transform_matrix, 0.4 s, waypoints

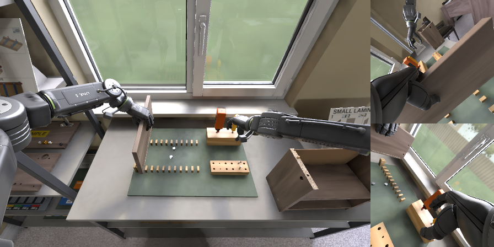R 556 -201 973, 12 4 -99, 93 34 13, 47, tips 13 11 105, 20 70 106, 5 72 106, -9 34 56, -18 32 50. L 585 173 975, 0 1 -100, 1 100 1, 9, tips 13 -29 104, 18 -50 106, 6 -51 105, -11 -53 103, -25 -52 92. Base. Head 0 46. Camera 136 -1 1471, 69 0 -72, 0 -100 0
right matrix: -0.346 0.930 0.123 0.556 0.938 0.343 0.044 -0.201 -0.001 0.130 -0.991 0.973; gripper: 0.047; thumb: 0.013 0.011 0.105; index: 0.020 0.070 0.106; middle: 0.005 0.072 0.106; ring: -0.009 0.034 0.056; little: -0.018 0.032 0.050
left matrix: -1.000 0.009 -0.002 0.585 0.009 1.000 0.008 0.173 0.002 0.008 -1.000 0.975; gripper: 0.009; thumb: 0.013 -0.029 0.104; index: 0.018 -0.050 0.106; middle: 0.006 -0.051 0.105; ring: -0.011 -0.053 0.103; little: -0.025 -0.052 0.092
base: 0.000 0.000 0.000
head: -0.001 0.804

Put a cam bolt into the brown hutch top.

right matrix: -0.342 0.939 0.041 0.515 0.940 0.342 0.015 -0.239 0.001 0.044 -0.999 0.884; gripper: 0.023; thumb: 0.013 0.022 0.105; index: 0.020 0.059 0.106; middle: 0.005 0.058 0.106
left matrix: -1.000 0.009 -0.002 0.585 0.009 1.000 0.008 0.174 0.002 0.008 -1.000 0.976; gripper: 0.000; thumb: 0.022 -0.074 0.068; index: 0.016 -0.020 0.088; middle: 0.005 -0.035 0.097; ring: -0.011 -0.054 0.103; little: -0.024 -0.051 0.092
